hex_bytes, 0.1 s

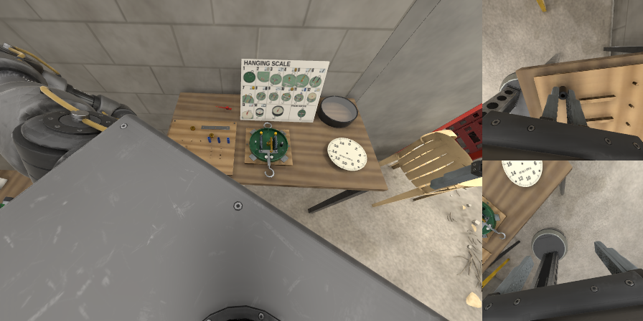R 458 317 74, 0 100 0, 83 0 -56, 110. L -378 696 356, 0 100 0, 39 0 92, 15. Base. Head 34 63. Camera 725, 0 89 45, 100 0 0

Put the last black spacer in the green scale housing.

8008008008008008000007C682B744800800800FFF800800800800800
